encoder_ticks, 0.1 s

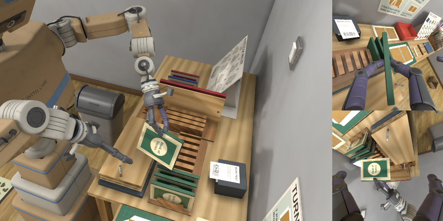R joints 107 32 -83 120 -63 1 32, 397 -47 289, 29 55 -78, -88 47 0, 126, tips 0 -97 131, 0 96 132. L joints 102 36 -98 105 -39 -10 -121, 522 74 258, 52 -58 -63, -30 -81 50, 6, tips 0 10 144, 0 -13 146. Torso joints 507. Base. Camera 680 -473 914, -19 69 -69, 94 32 6
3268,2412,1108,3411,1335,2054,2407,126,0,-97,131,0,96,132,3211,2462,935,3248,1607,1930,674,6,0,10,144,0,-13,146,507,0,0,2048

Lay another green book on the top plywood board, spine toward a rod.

3270,2325,1106,3367,1332,2025,2442,126,0,-96,131,0,97,133,3113,2610,965,3329,1751,2064,583,0,0,-16,128,0,27,119,507,0,0,2048
